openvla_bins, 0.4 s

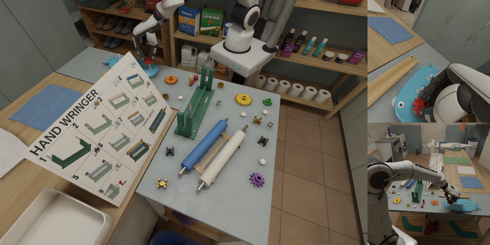R -183 -341 865, -1 60 80, -97 -22 15, 10, tips 21 48 177, 35 81 178, 9 79 178, -14 61 79, -31 59 72. Base. Camera 593, 0 -59 -81

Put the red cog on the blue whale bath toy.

128 133 134 127 127 128 0 128 128 128 128 128 128 128 128 128 128 128 128 128 128 128 128 128 128
